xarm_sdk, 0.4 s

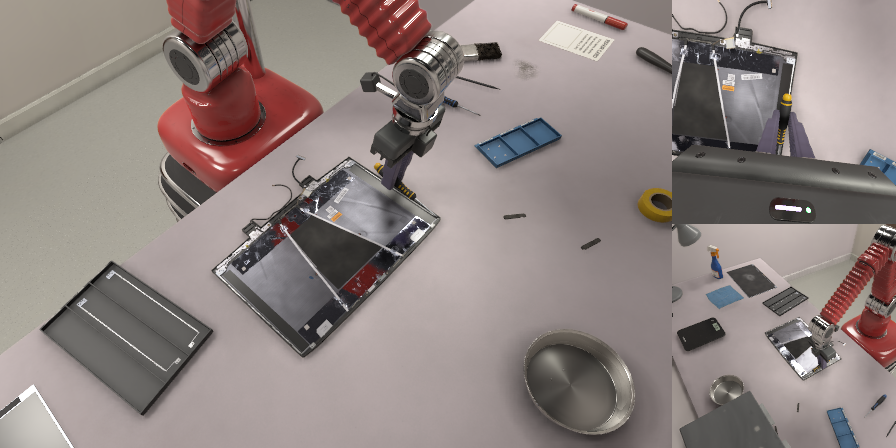R 454 62 41, -18 1 -98, 3 100 0, 17. Camera 797 -412 720, -43 39 -82, 74 67 -6
arm.set_servo_cartesian([454.4, 62.0, 41.5, 180.0, -10.6, 178.4])
arm.set_gripper_position(113)

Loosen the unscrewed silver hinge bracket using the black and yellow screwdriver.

arm.set_servo_cartesian([437.2, 64.6, 42.5, 180.0, -10.5, 178.2])
arm.set_gripper_position(3)
